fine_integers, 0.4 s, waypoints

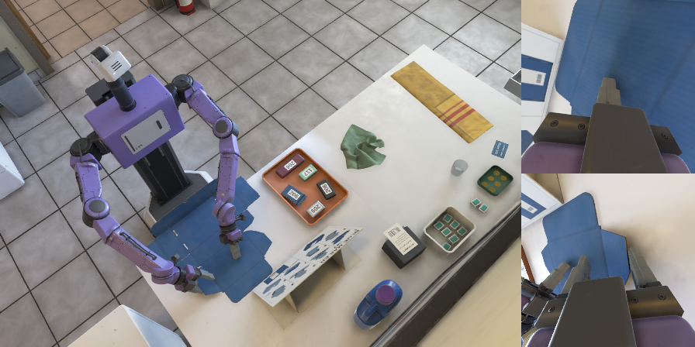R 738 -186 43, 38 45 -81, 1 -87 -48, 65. L 720 -18 19, 59 -28 -76, -81 -20 -55, 0. Base. Camera 1273 -177 1637, -42 26 -87, 64 77 -8
73780,-18581,4312,-25907,1238,-5128,6484,72037,-1845,1864,-20682,18488,-9907,0,0,0,0

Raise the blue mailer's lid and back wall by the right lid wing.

74020,-17284,5907,-25067,1474,-4880,6473,72044,-1816,366,-20851,18617,-9669,0,-2,0,-3
